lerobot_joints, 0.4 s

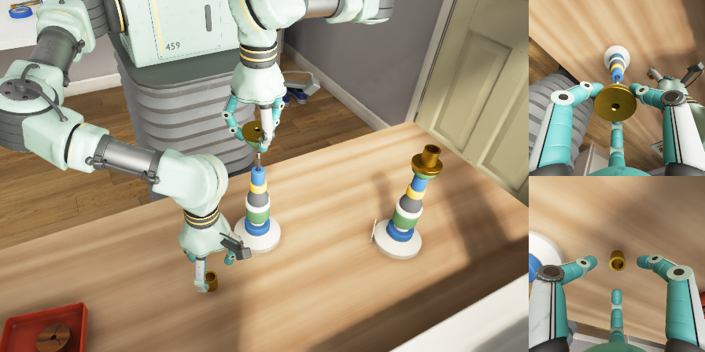R joints 88 27 -106 84 -115 87 -55, 553 -146 69, 0 0 -100, -5 -100 0, 66, tips 0 -41 146, 35 21 147, -35 20 146. L joints 102 13 -84 93 -120 121 31, 473 0 290, 0 0 -100, 99 -15 0, 42, tips 0 29 146, 26 -15 146, -25 -15 146. Torso joints 365. Camera 991 -264 724, -65 35 -68, 46 89 2
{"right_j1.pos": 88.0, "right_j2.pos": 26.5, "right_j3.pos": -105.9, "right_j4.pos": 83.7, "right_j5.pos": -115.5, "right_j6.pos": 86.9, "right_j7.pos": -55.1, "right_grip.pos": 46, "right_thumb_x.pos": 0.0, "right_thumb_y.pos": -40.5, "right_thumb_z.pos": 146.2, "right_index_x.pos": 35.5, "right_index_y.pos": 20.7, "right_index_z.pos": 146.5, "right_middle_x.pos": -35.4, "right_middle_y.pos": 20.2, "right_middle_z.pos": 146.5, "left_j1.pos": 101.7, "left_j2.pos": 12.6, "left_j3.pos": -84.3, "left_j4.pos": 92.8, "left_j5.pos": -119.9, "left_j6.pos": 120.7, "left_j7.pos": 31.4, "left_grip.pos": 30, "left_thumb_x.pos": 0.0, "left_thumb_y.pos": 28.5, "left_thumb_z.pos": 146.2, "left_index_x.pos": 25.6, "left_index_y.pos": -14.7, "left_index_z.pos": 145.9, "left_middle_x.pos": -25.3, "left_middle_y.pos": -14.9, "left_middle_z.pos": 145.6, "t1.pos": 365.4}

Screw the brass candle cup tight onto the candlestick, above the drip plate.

{"right_j1.pos": 87.2, "right_j2.pos": 26.5, "right_j3.pos": -106.2, "right_j4.pos": 83.4, "right_j5.pos": -115.7, "right_j6.pos": 85.8, "right_j7.pos": -56.6, "right_grip.pos": 46, "right_thumb_x.pos": 0.0, "right_thumb_y.pos": -40.1, "right_thumb_z.pos": 146.1, "right_index_x.pos": 35.6, "right_index_y.pos": 20.7, "right_index_z.pos": 146.4, "right_middle_x.pos": -35.6, "right_middle_y.pos": 20.2, "right_middle_z.pos": 146.4, "left_j1.pos": 101.8, "left_j2.pos": 12.8, "left_j3.pos": -84.3, "left_j4.pos": 92.8, "left_j5.pos": -119.9, "left_j6.pos": 120.7, "left_j7.pos": 31.3, "left_grip.pos": 19, "left_thumb_x.pos": 0.0, "left_thumb_y.pos": 22.8, "left_thumb_z.pos": 144.5, "left_index_x.pos": 17.7, "left_index_y.pos": -10.0, "left_index_z.pos": 143.3, "left_middle_x.pos": -18.4, "left_middle_y.pos": -10.9, "left_middle_z.pos": 143.0, "t1.pos": 365.4}
